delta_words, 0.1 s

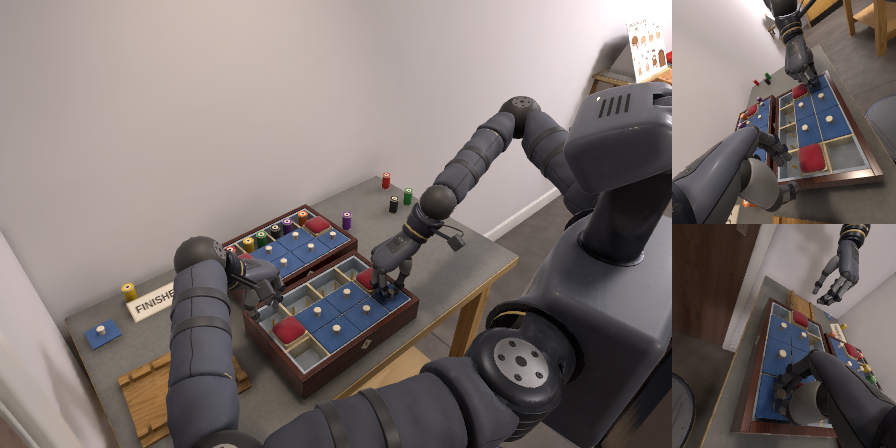R 123 695 673, 3 100 -4, -93 1 -36, 5, tips 15 35 125, 24 57 126, 6 54 125, -10 43 56, -22 42 50. L -131 623 557, 0 100 0, -50 0 -87, 28, tips 15 -25 124, 23 -69 126, 6 -68 125, -10 -40 66, -21 -39 59. Base. Camera 776, 0 60 80, 100 0 0

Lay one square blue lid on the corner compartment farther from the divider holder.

R right 0 tipaway 0 open 5t500498500i500504500m500504500r500500500l500500500 L right 0 close 1t500500500i500500500m500500500r500500500l500500500 B500500500
